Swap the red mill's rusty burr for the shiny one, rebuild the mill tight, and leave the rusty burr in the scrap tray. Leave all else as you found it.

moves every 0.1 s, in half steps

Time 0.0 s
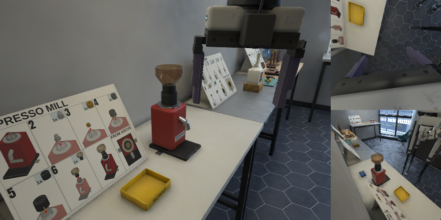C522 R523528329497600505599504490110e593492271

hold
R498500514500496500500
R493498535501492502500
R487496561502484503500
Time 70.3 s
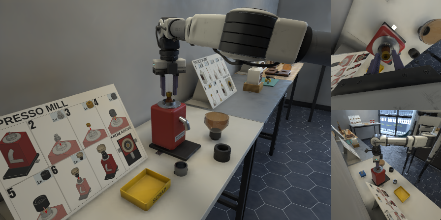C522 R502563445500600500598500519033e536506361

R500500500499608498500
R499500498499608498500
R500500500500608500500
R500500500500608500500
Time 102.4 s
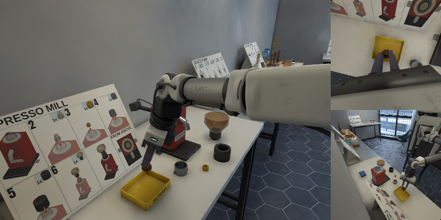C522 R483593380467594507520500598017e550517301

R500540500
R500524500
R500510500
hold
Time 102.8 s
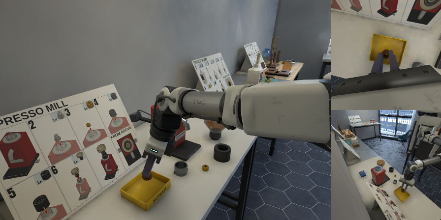C522 R483599380467594507520500598017e549520301

hold
hold
hold
R496520501
R492540503
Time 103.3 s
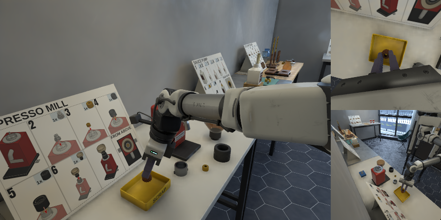C522 R482602380467594506520500598017e549521302

R494548502501500502500
R497542500
R500534500
R500522500
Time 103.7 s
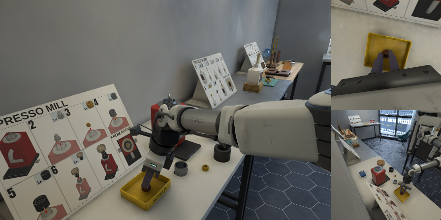C522 R482610380466594507520500598017e548527303

R500516500
R500512500
R501508502
hold
hold
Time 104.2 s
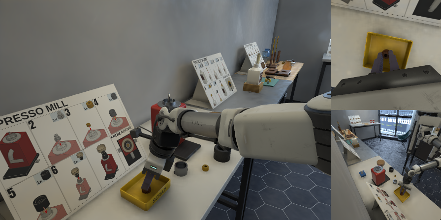C522 R482611380466594507520500598017e548528303

R500504500499500498518
R500502500
R500500500
hold
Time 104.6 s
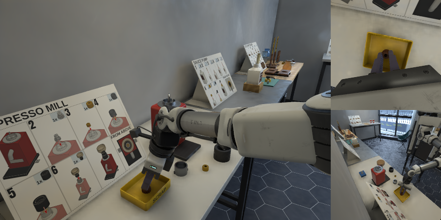C522 R482611380466594507520500598023e548527304

hold
hold
hold
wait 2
R500478500
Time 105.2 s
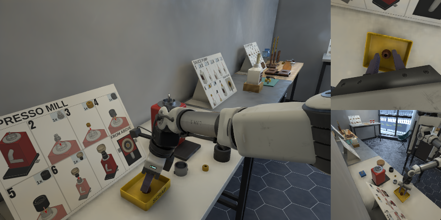C522 R482611380467594506520500598035e548527304

R500454500500502500500
R500426500500506500500
R501406502502508499500
R502396499502510499500
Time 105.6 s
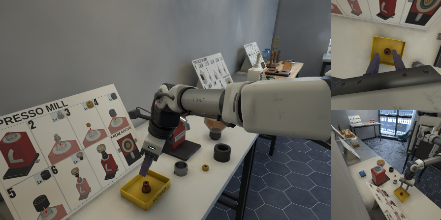C522 R482594380467594509524500597035e549520301

R501392502499510498500
R500392507499510498500
R503394518500512500500
R508404536500514500500
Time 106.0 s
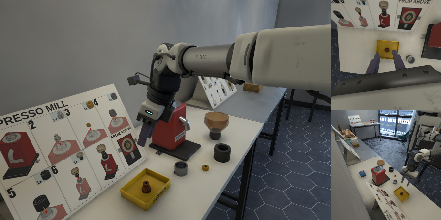C522 R482574382468594511531500595035e551508300

R513414560499514498500
R516430582499514498500
R520446594502514499500
R522462600502512499500
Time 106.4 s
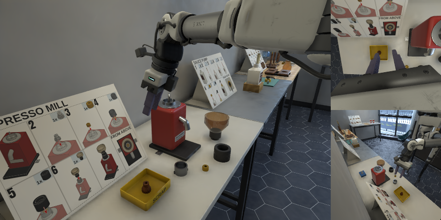C522 R486558400470594514542499591035e547501309

R521472603500512500500
R523482606500512500500
R524488608501512502500
R523492609501512502500
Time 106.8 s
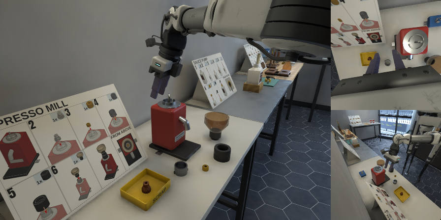C522 R491554422471594517550500587035e541498325

R523496609501512502500
R524500608501510502500
R523500606501510502500
R522500607500510500500
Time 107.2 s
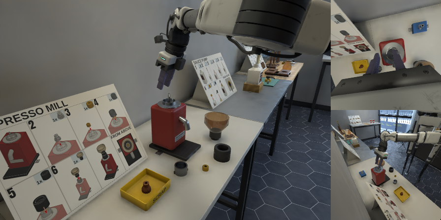C522 R496554442472594519555500583035e538499344

R523500609500510500500
R526504609501512502500
R524506608502512503500
R523510606503512500500
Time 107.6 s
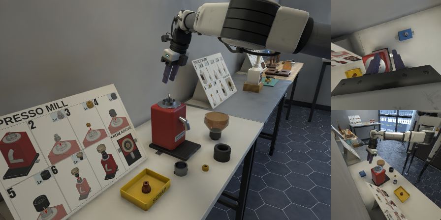C522 R502555468473594522563500578035e538501364

R522516607503512500500
R523526606501512502500
R523536602502512503500
R520552591502514503500
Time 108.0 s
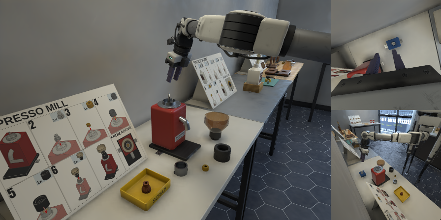C522 R507561490475594525569499572035e542506385

R516570574502514503500
R509590547502514503500
R502604520501512502500
R500606503503510500500
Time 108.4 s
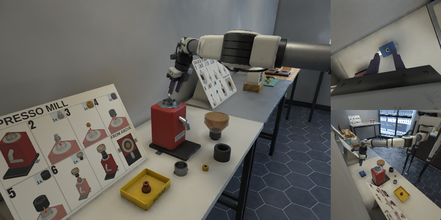C522 R509581498476593527576500565035e546517395

R500600500503510500500
R500582500
R500562500501504502500
R499538498
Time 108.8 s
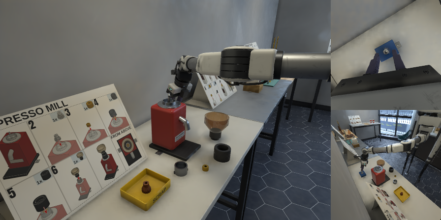C522 R509596498477593529579500562035e546526395

R499524498
hold
hold
hold
R500500500
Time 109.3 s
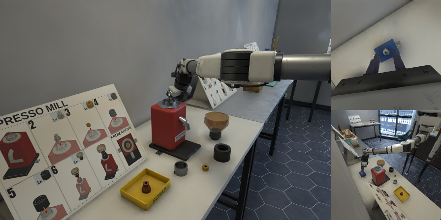C522 R509599498477593530579500562035e546528395

hold
hold
R495514503
R492526506
R495534506
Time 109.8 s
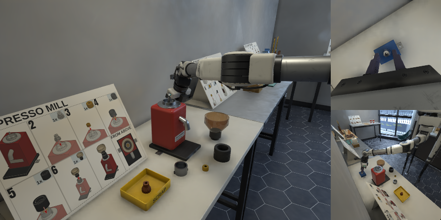C522 R508601499477593530579500562035e547529396

R498530501
R499522498
R500514500
R501508502
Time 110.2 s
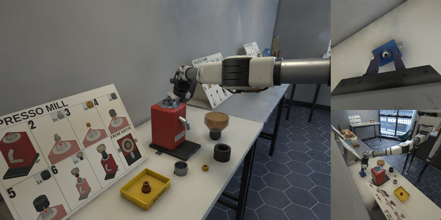C522 R507606499477593530579500562035e548532397

hold
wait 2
R498500501500500500494
hold
R500500500
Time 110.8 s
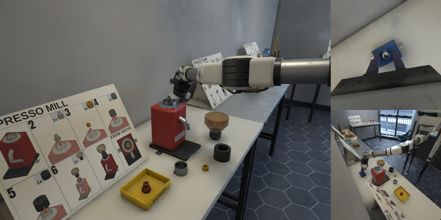C522 R507607499477593530579500562029e548532397

R502500499500500500494
hold
R500500500500500500494
hold
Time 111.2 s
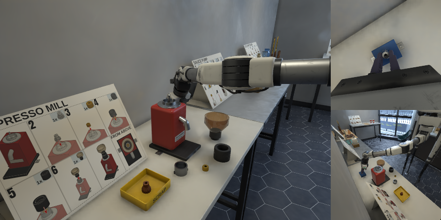C522 R507607499477593530579500562018e548532397

R500502500500500500494
hold
R498502501500500500494
hold
hold
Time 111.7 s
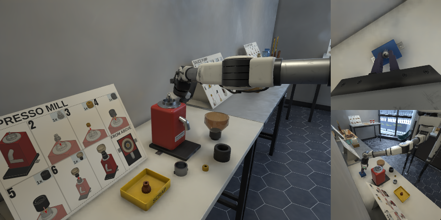C522 R508607499477593530579500562017e548532397

R500488500
R500474500
R500460500
R499454498500498500500
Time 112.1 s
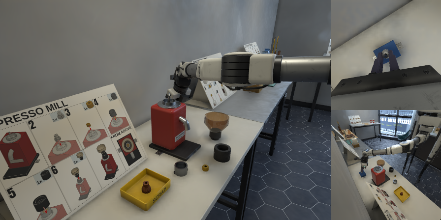C522 R508602499477593530579500562017e547530396

R497436500500496500500
R500418500499494498500
R500400500499494498500
R500392500500492500500
